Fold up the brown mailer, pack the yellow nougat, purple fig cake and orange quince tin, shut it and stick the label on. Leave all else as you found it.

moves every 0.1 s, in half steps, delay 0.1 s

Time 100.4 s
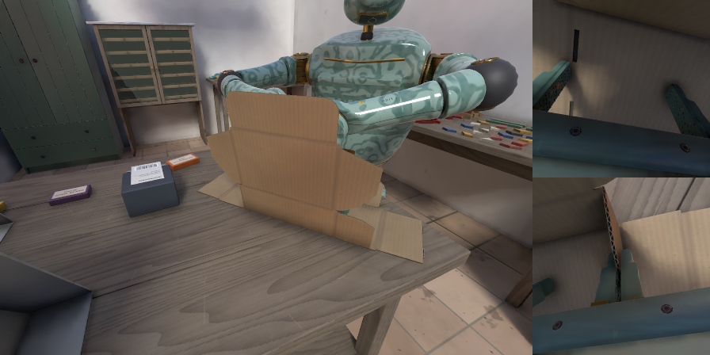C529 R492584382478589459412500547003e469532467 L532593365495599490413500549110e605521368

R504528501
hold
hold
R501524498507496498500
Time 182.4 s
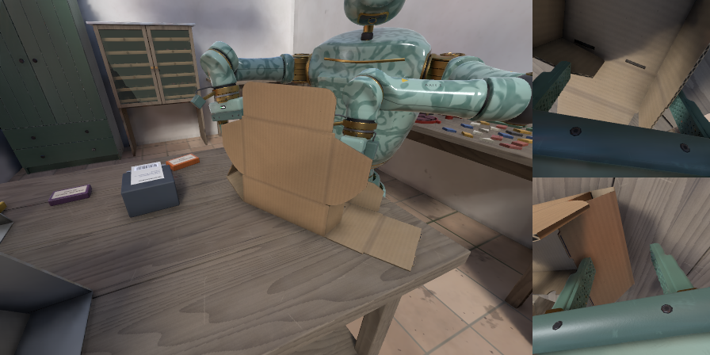C529 R484564401524596483422529556070e462523480 L547579366491598485551518584110e623527363

R511514489484500478500
R503506492495500491500
hold
hold
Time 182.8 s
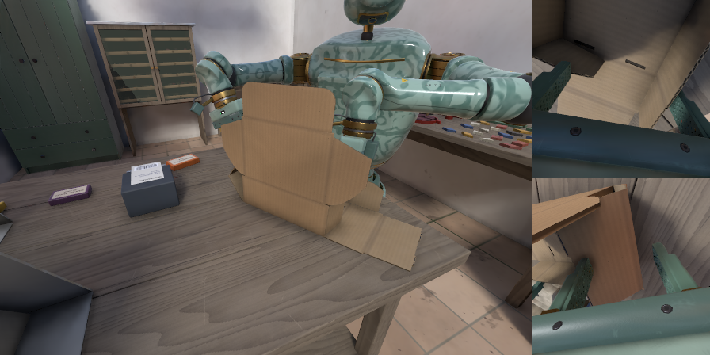C529 R486565399533591476426541553070e461527483 L547579366491598485551518584110e623527363

hold
hold
R498506496
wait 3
R510526487487500487536 L500528497512502491493
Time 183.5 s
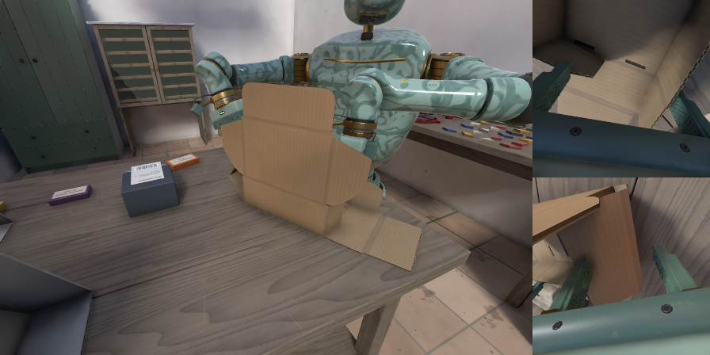C529 R486566399533591476426541553070e461527483 L547579366491598485551518584110e623527363

R523546477474500475524 L499526494511500493500
R531540473476500476500 L498512496505500497500
R539518470484500485480 L500500500501500498500
R543506468487500490500 L500496500501500498500
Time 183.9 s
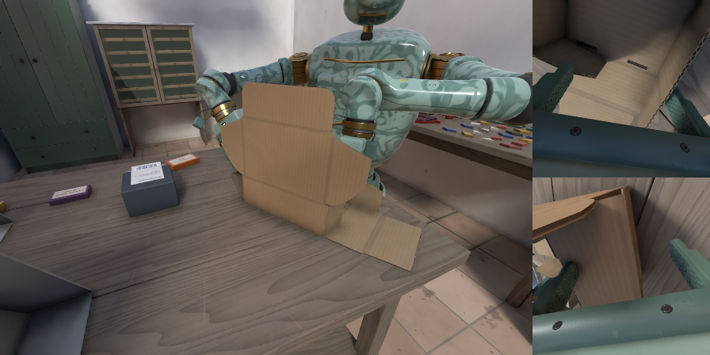C529 R491572395545581463433558546106e462537486 L547578365491598484551518584103e623526363

R541506471489498494473
R532508479498500506500
R521512486508502519484
R516510490515502527500
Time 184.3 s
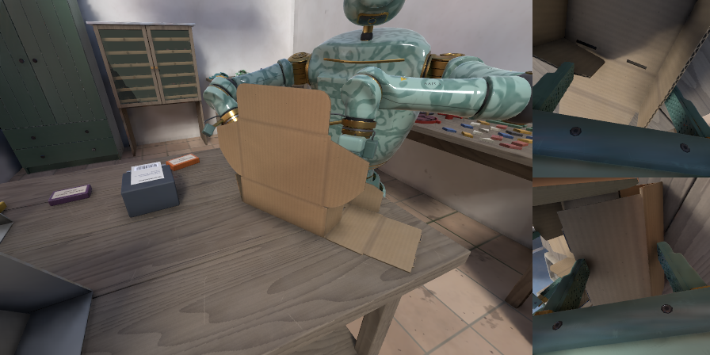C529 R498574389545580460432559544076e464537481 L547578365492598484551518584103e623526363

R516512490516502528494
R512514491516502528500
R507516495515502527500
R505512497509502517500
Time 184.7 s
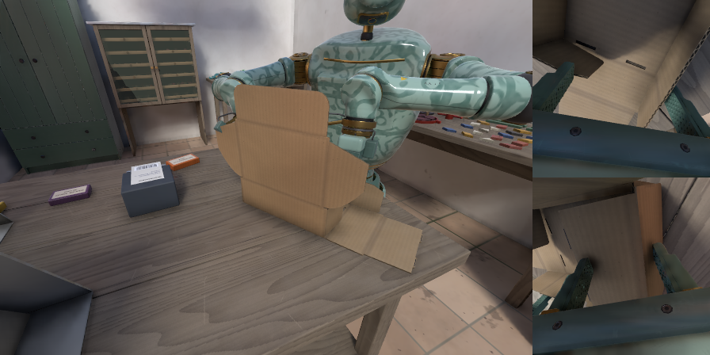C529 R501576387527591470423539551070e467532472 L547578365492598484551518584103e623526363

hold
hold
hold
R498506499503500510497
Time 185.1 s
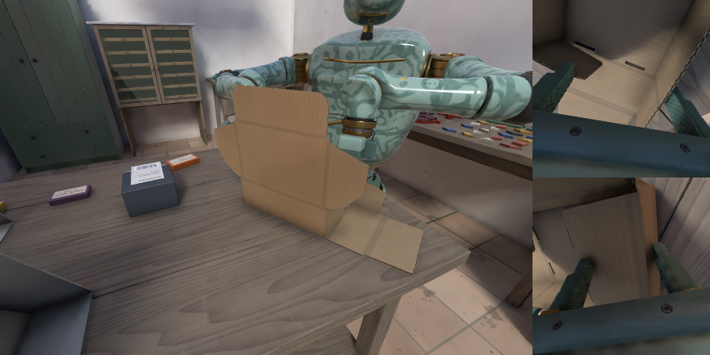C529 R501577387522594472422534552070e467531471 L547578365492598485551517584103e623526363

R498510496505502519494
R499510494507504523500
R498510496507504523494
R496514499506504525500
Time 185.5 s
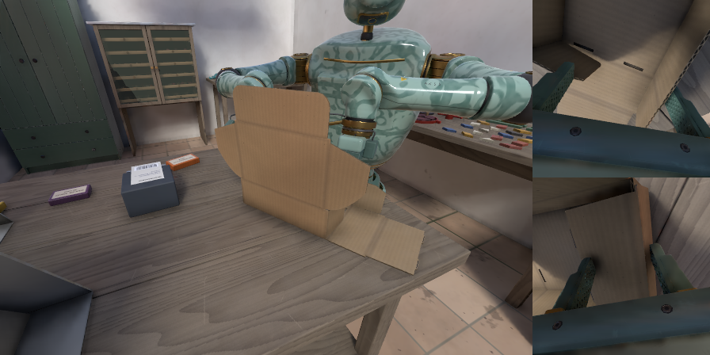C529 R501579386509597476419521555059e470528466 L547578365492598485551517584103e623526363

R496518502503504525493
R495520503502504527500
R492520504499504527490
R488524506490502525483
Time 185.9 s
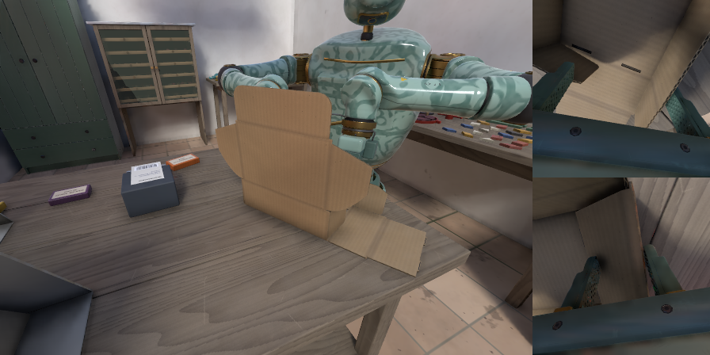C529 R500582386492597478419506558051e472526463 L547578365492599485551517584103e623526363

R485528506478500521479
R482518506478500516500
R481508508486500512490
R481508508495500506490
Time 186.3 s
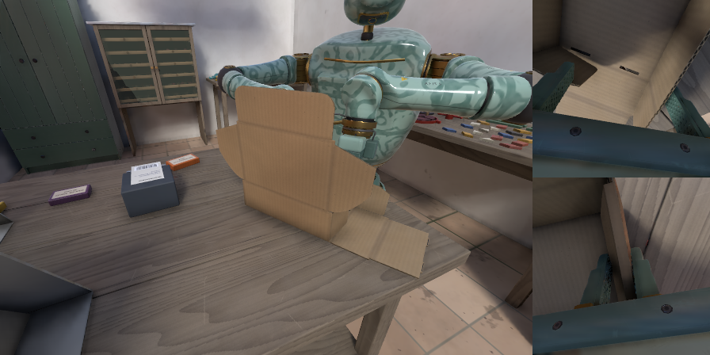C529 R497584387477591465419501559022e470528466 L547578365492598485551517584103e623526363

R484508508501500506490
R489510507502500504490
R492510504502500504490
R495510503503500505491
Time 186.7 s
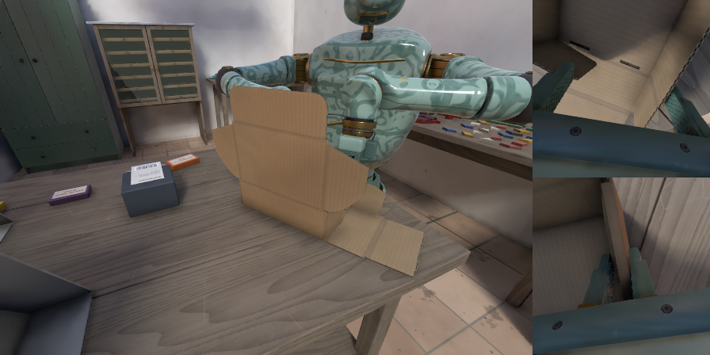C529 R495584388476590463419503559018e468528468 L547578365492599485551517584103e623526363

R495510503503500505491
R495510503503500505491
R495510503503500505492
hold
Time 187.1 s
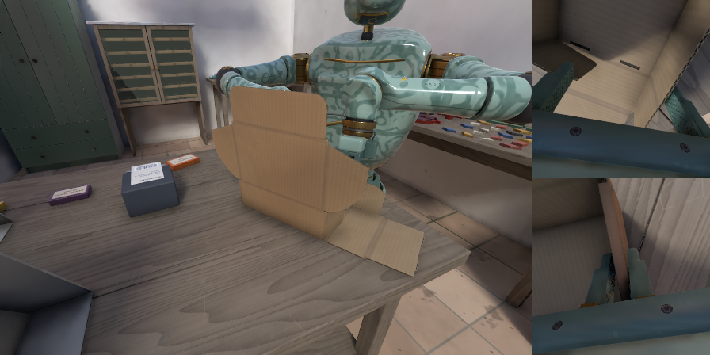C529 R495584388476590463419503559016e468528468 L547578365492599485551517584103e623526363

hold
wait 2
L501496496
L503494492500500500507
L503496490
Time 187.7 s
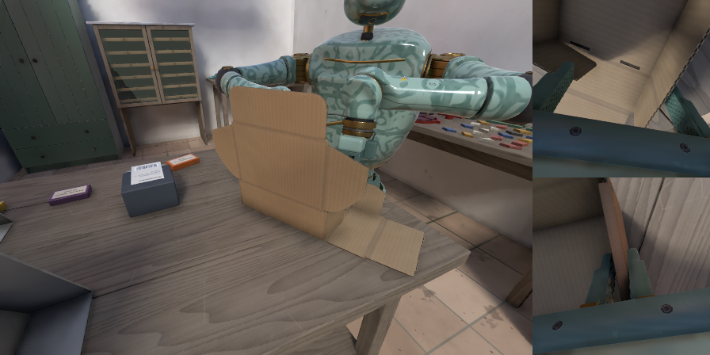C529 R495584388476590464419502559016e469528468 L547578365492599485551517584103e623526363

L501504488
L501514493
L500518497
L501518498
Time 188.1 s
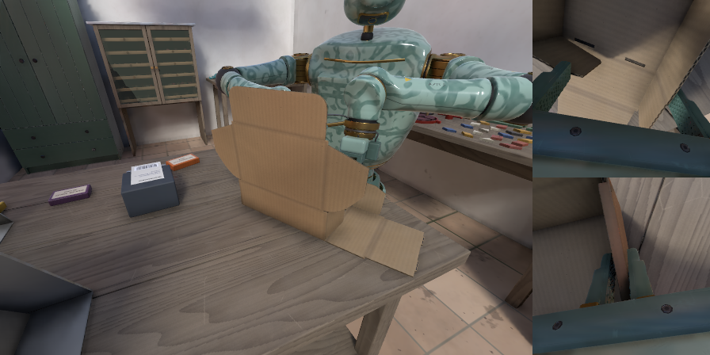C529 R495584388476590463419502559016e469528468 L548578363491598484551518584109e624527363

L500516497503500500492
L497514495
L495512493
L497510495
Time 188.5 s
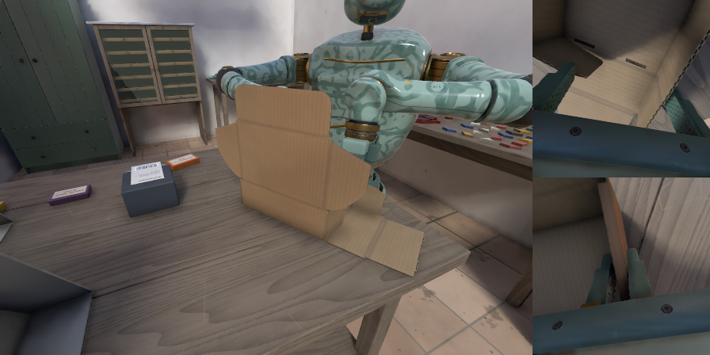C529 R495584388475590464420502560014e469528468 L547579363490598483551519584101e624527363

L498508496
L498504496
R496508502 L498498496
R496504502
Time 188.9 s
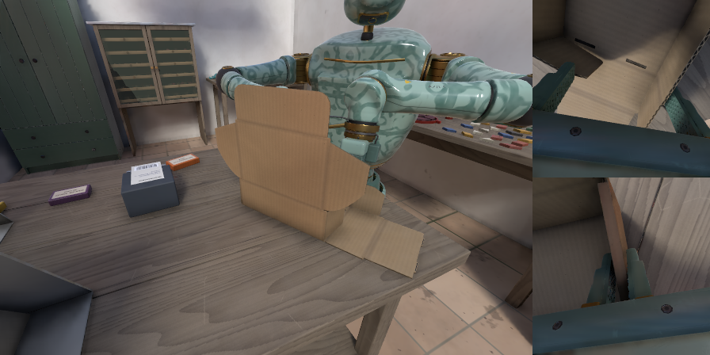C529 R495584388475590464420501560014e469528468 L547579362490598484551519584101e624527363

R496500502504498501490 L500502500
R499498502
R500498500502498501495
hold
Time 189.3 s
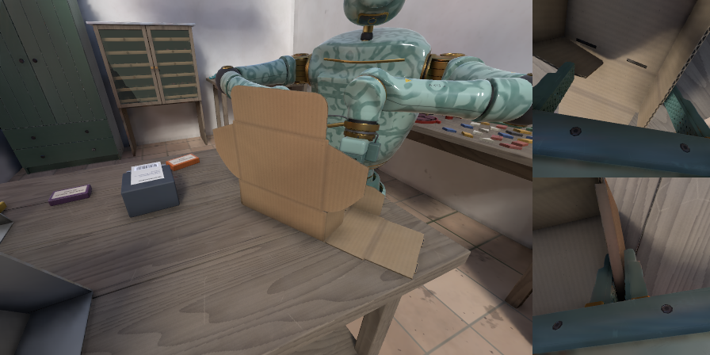C529 R494584388474590465420501560009e469528468 L547578362491598484551518584101e624527363

hold
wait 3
R503498502
R505496504
hold
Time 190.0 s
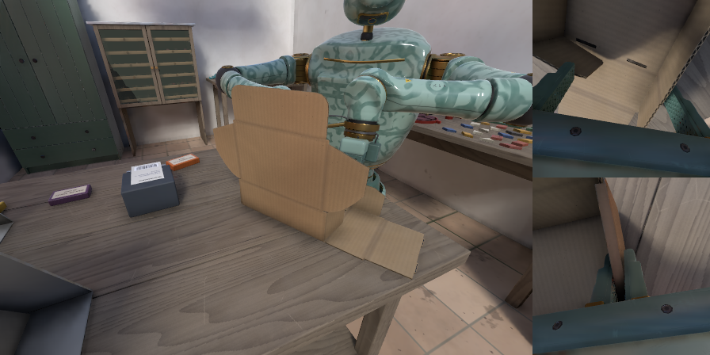C529 R494584389474590465420500560009e469527467 L547578362491598484551518584101e624527363

R503498502
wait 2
R502506501500496500508
R502514501
R502518501
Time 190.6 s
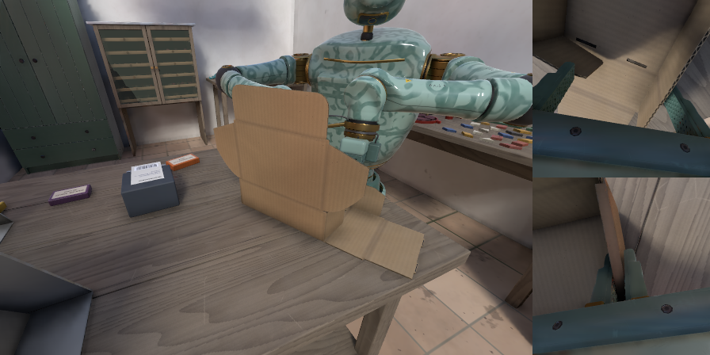C529 R495584389474590465420500559010e469528468 L547578362491598484551518584101e624527363

R502524501501498498508
R502530501
R502532501
R502530501
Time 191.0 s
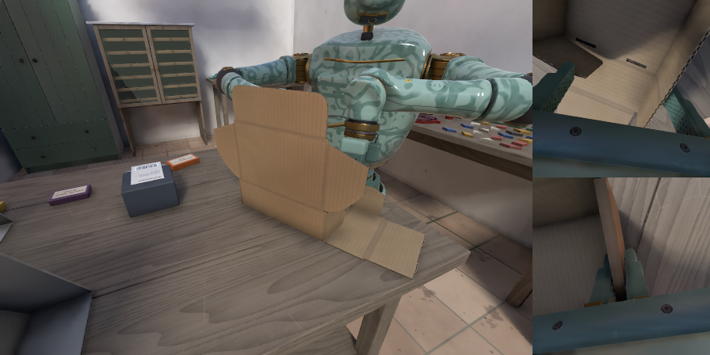C529 R495587389474590465419500559010e469530468 L547578362491598484551518584101e624527363

R500526500
R500524500500498500508
R499524502
R497522500
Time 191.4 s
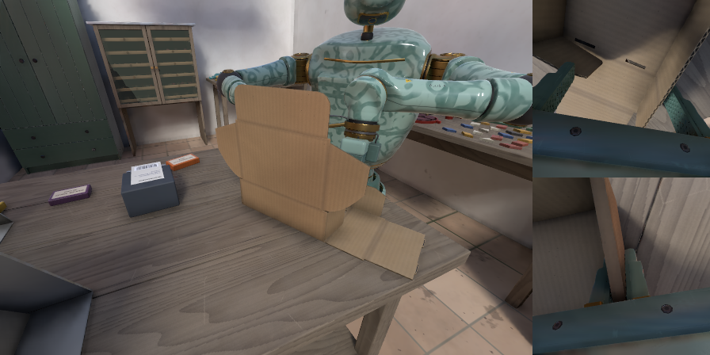C529 R495590389475590465419500559011e469531468 L547578362491598484551518584101e624527363

hold
hold
R497522500499500502490 L502496501500500500507
R497524500 L506486505
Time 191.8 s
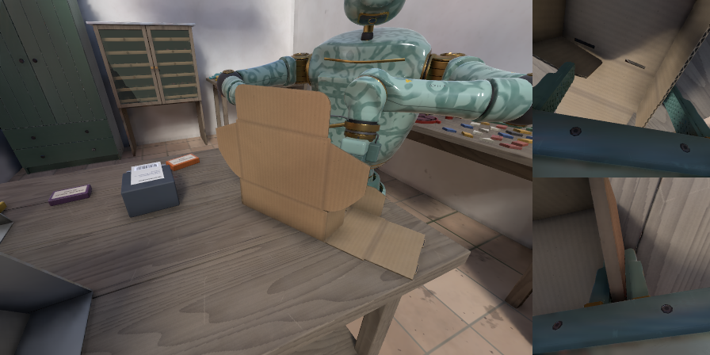C529 R495590389475590465419500559010e469531468 L547578362491598485551518584101e624527363

L524460508504502498500
L541442512509504495479
L564460525515508491500
L580490537517510488466
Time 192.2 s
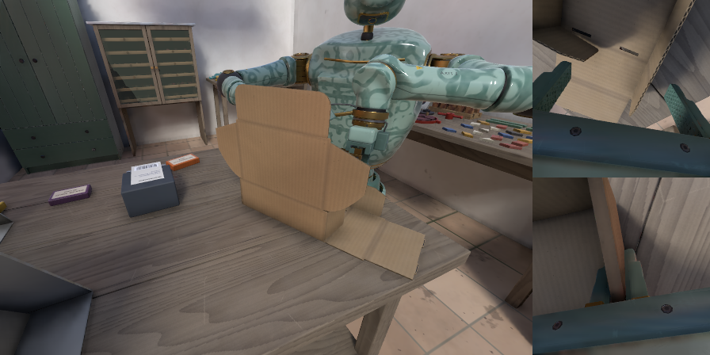C529 R495590389475590466420500559009e469531467 L552571364492599487553515584100e628522362

L586510542517510488500
L580524540513508490500
L560552534509506495500
L534572522505502497500
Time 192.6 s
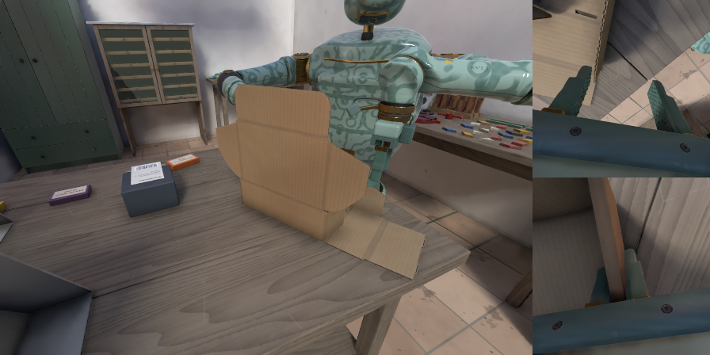C529 R495590389475590466420500559009e469531467 L571573373498600499559502581066e644523362

L507552495
R497524500 L492518471
L483500466
L482498471
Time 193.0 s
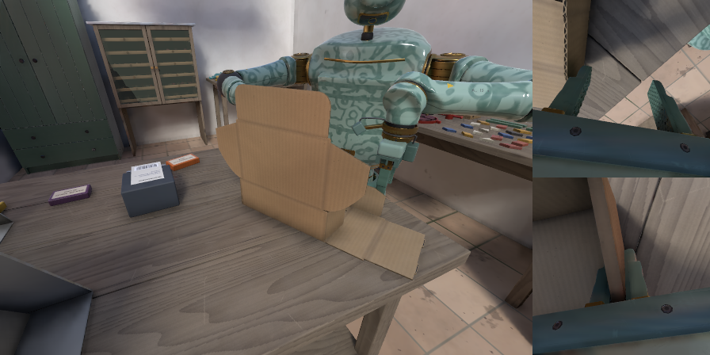C529 R495590389475590466420500560009e469531467 L573581372499600500559500580066e645527362

L475498473
L467498471
L456498475
L447498484
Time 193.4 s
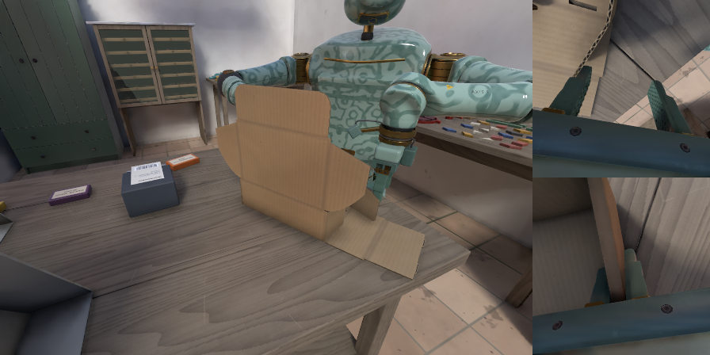C529 R495590389475590466420500560009e469531467 L568581367500600501560500580066e640527362

L441498494
L438498505
L441500520
L451500530
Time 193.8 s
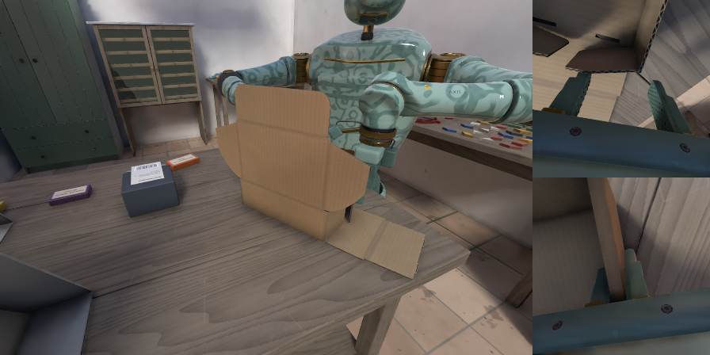C529 R495590389475590466420500560009e469531467 L555581366500600501559499580066e625526363

L462500536
L469500539
L472502542
L474502540
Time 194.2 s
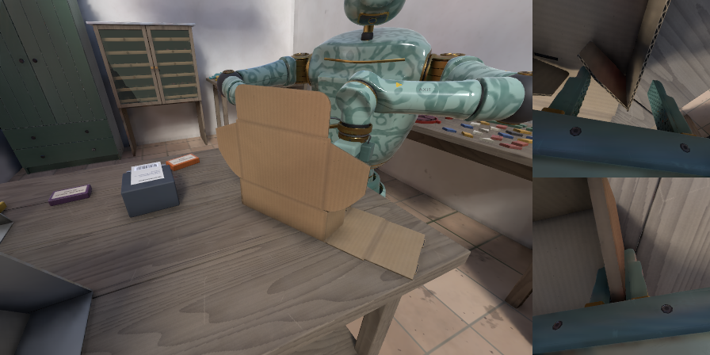C529 R495590389475590466420500560009e469531467 L547580374500600500559500581066e618526364

L483502525
L494500508
hold
L498500499500500500464
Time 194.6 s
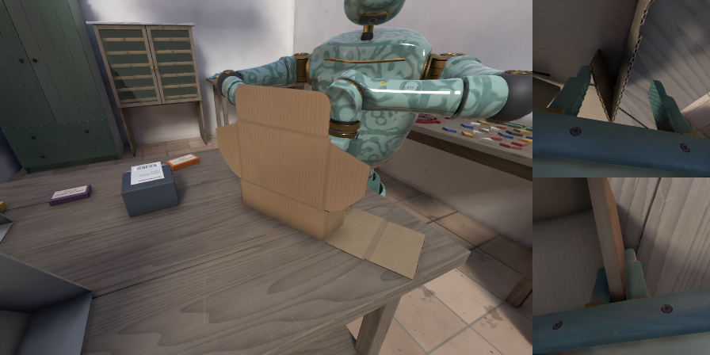C529 R495590389475590466420500560009e469531467 L544581378500600500559500581066e615525364

hold
hold
hold
L498502499500500500477
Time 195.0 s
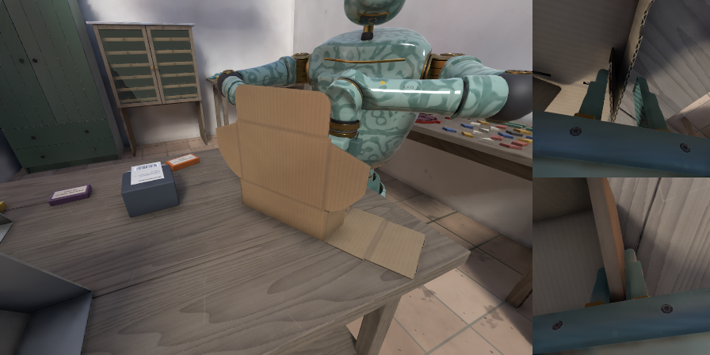C529 R495590389475590466420500560009e469531467 L544580378499600500559501581030e615525364

hold
hold
hold
L500502500501500498496
L500502500501500498504
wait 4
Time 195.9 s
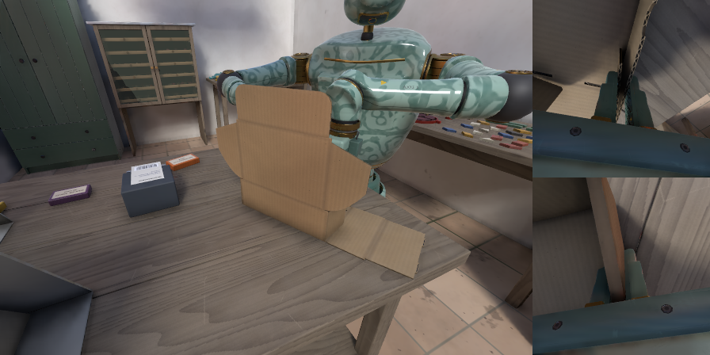C529 R495590389475590465420500559009e469531467 L544580378499600499559501581010e615525364

L500502500501500498540
L500502500501500498540
L498500499501500498526
hold
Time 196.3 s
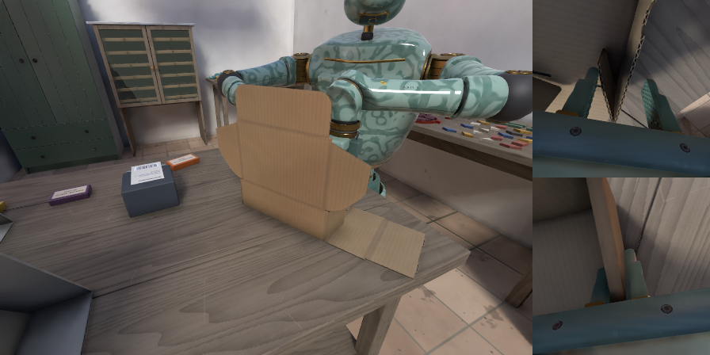C529 R495590389475590465420500559009e469531467 L544581379500600500559500581066e615525364

hold
hold
L506502489
L519502472e528512494
L531502461
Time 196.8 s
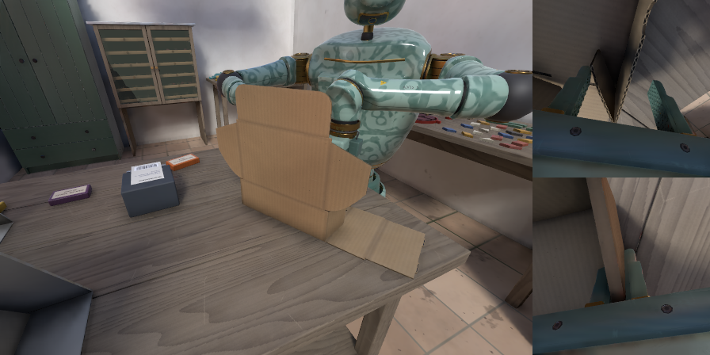C529 R495590389475590465420500559009e469531467 L545581377500600500559500581066e617526364

L532500459
L530500465
L531502473
L532502482
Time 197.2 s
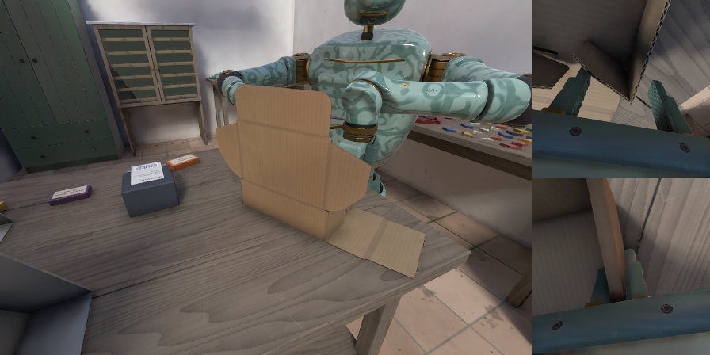C529 R495590389475590465420500559009e469531467 L552580369500600500559500581066e625527363

L530502488
L524502483501484506489
L511500470502458514500
L501500460501440521461
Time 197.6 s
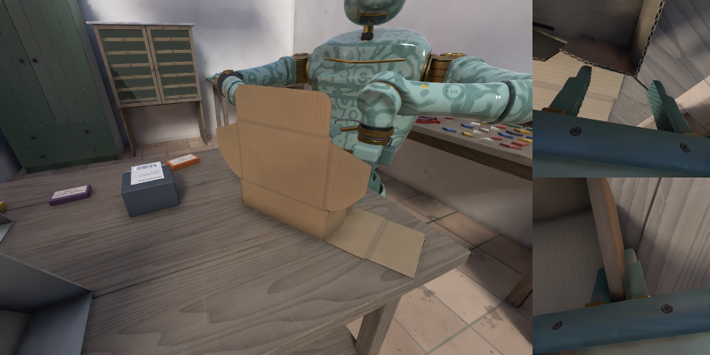C529 R495590389475590465420500559009e469531467 L558581366497600500552502585055e633528362

L493500457502432524500
L488500457504432524473
L480502457503432522500
L475504457502432524500
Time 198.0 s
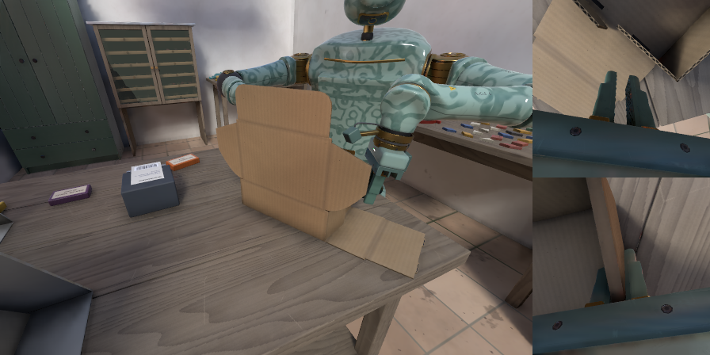C529 R495590389475590465420500559009e469531467 L557580357480598496504505600000e640529362

L474504459502432524500
L472504461502434524500
L468504463502434524500
L465504470502434524500
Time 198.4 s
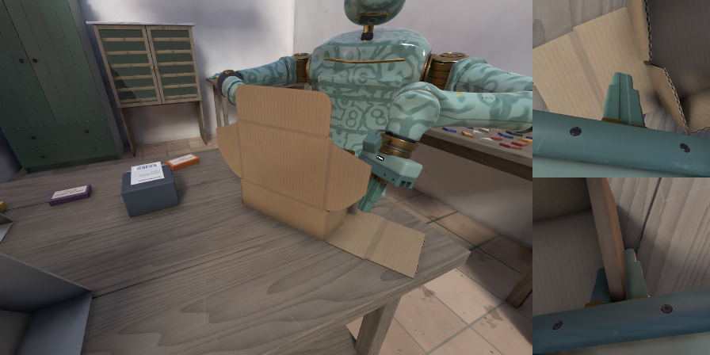C529 R495590389475590465420500559009e469531467 L551581348469594484455500589000e640531362

L461506482502432524500
L458504505501446518500
L454502535
L453500547499494502500
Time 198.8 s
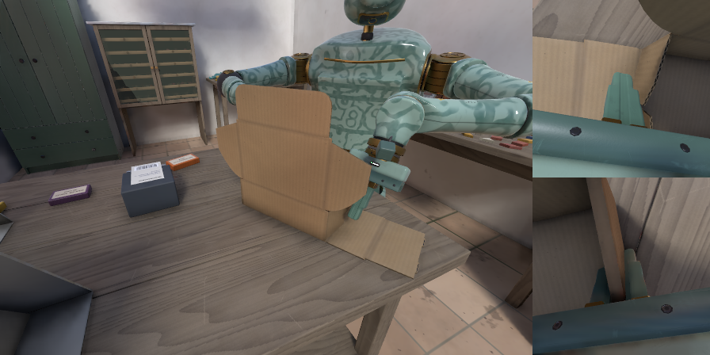C529 R495590389475590466420500559009e469531467 L543582347465589471423490563000e634533362

L454502540
L450502525
L446502511
L448500502
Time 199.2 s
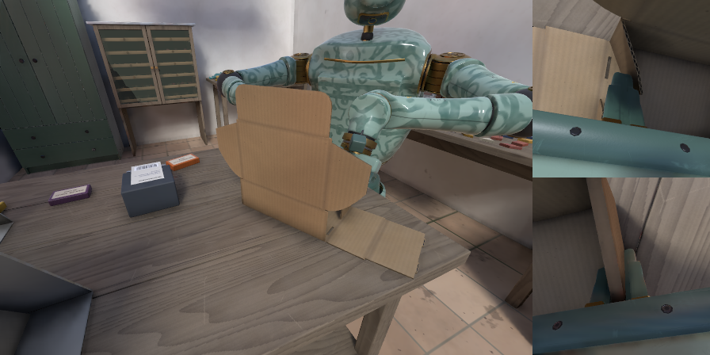C529 R495590389475590466420500559009e469531467 L533582354465589470422491562000e623533363

L455500493
L464500487
L473502486
L483502489
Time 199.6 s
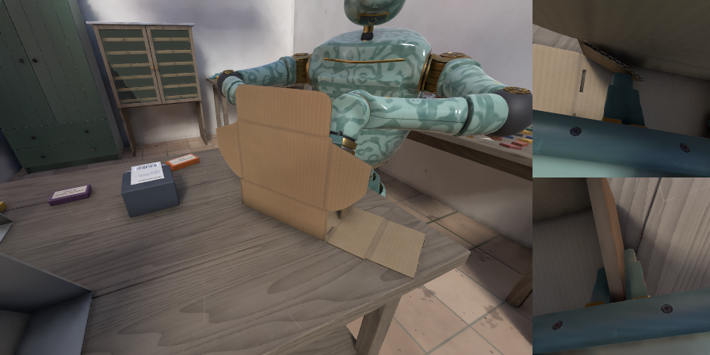C529 R495590389475590465420500560009e469531467 L525582353465589470422491562000e615533365

hold
L510500503
L533500513
L550502514
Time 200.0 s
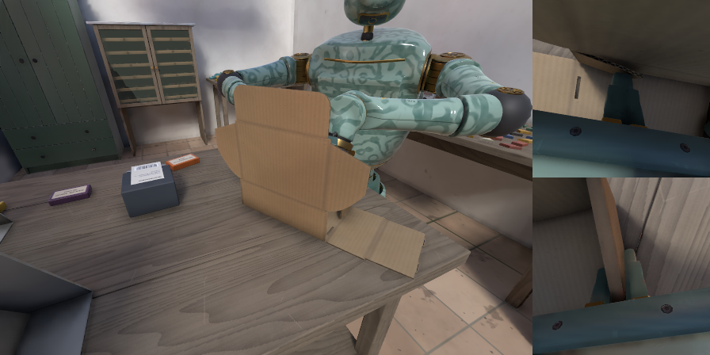C529 R495590389475590465420500560009e469531467 L525582353465589470423490562000e618533364

L558502504
L555502492
L548502481
L538504477
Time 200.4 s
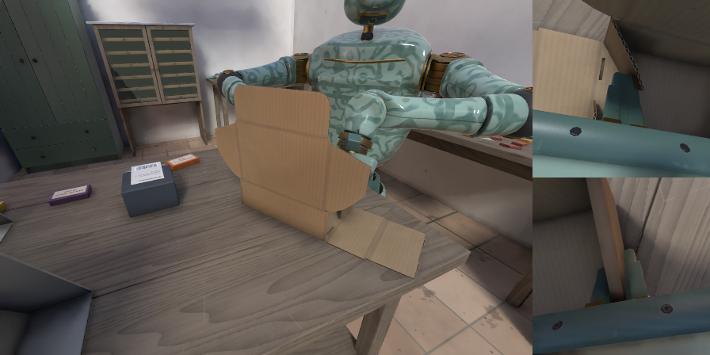C529 R495590389475590465420500560009e469531467 L535582354464588469423490563000e627533363

L530504475
L524502473
L519500469
L537500463508500493500
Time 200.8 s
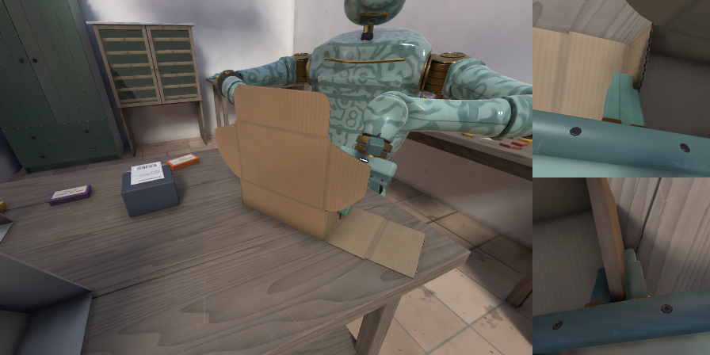C529 R495590389475590465420500560009e469531467 L543582348465589470423490563000e635533363

L571500454518498481500
L597502451525498471500
L605506450529498467500
L608510450530498465500
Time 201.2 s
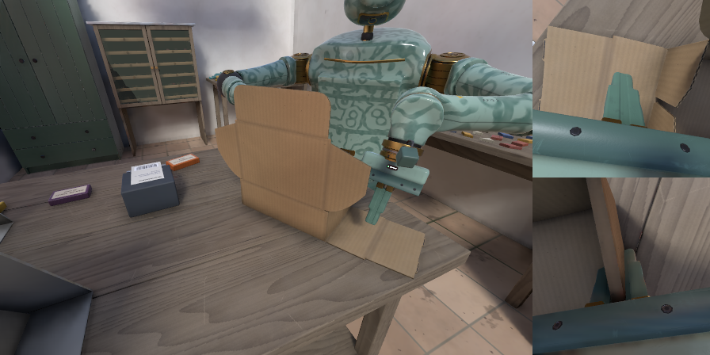C529 R495590389475590465420500560009e469531467 L559582338479596482421494561000e642529362

L608514453529498467500
L584512464523498474500
L542506482511500486500
hold
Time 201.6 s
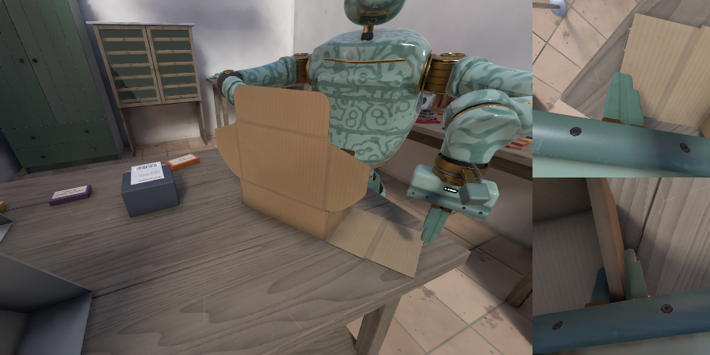C529 R495590389475590466420500560009e469531467 L578584330497600499419498559000e644528362

hold
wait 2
L498502499
hold
L498504499
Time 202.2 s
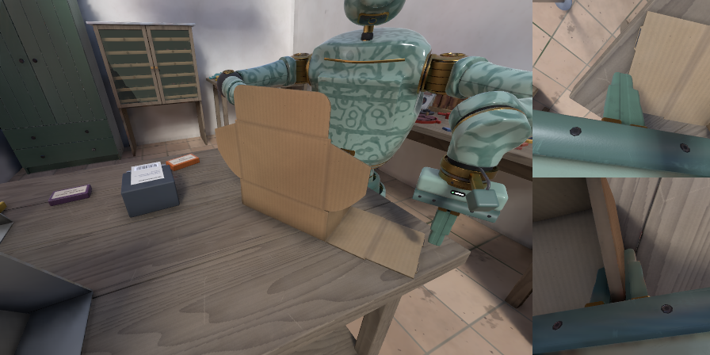C529 R495590389475590465420500559009e469531467 L579584330499600500420500559000e644527362

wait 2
L498500499
L498504499
L498524499501498498500
L499544502
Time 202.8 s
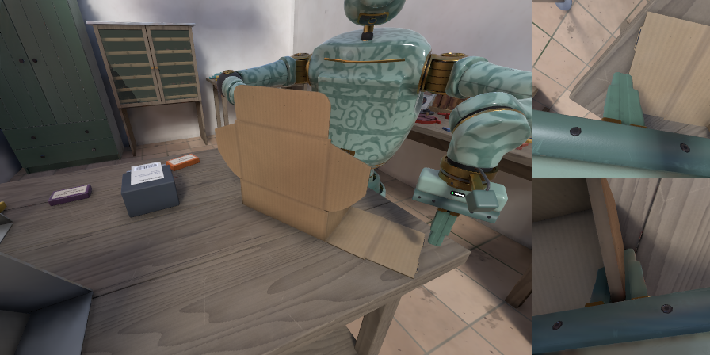C529 R495590389475590465420500559009e469531467 L579585330499600500419500559000e644528362

L499546502501500498500
L500534500
L498524499
L498520499
